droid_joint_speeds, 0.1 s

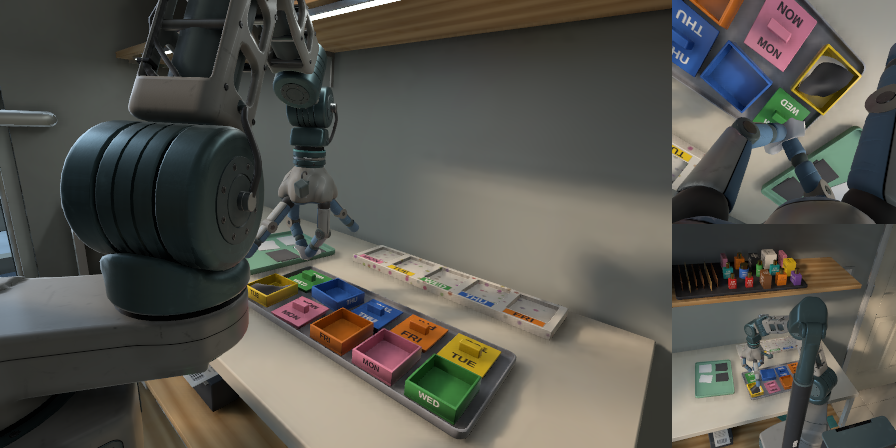R joints 29 -61 21 107 0 52 -55, 523 119 862, 0 0 -100, 5 100 0, 0, tips 0 -9 157, 128 0 134, 0 10 157, -128 0 134. Torso joints 527. Base. Camera 94 -367 1102, 69 66 -28, 70 -71 5

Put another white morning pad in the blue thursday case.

[0.28, -0.05, -0.01, 0.11, 0.00, -0.10, -1.42, 1.00, 0.000, 0.000, 0.000, 0.000, 0.000, 0.000, 0.000, 0.000, 0.000, 0.000, 0.000, 0.000, 0.000, 0.000, 0.000, 0.00]
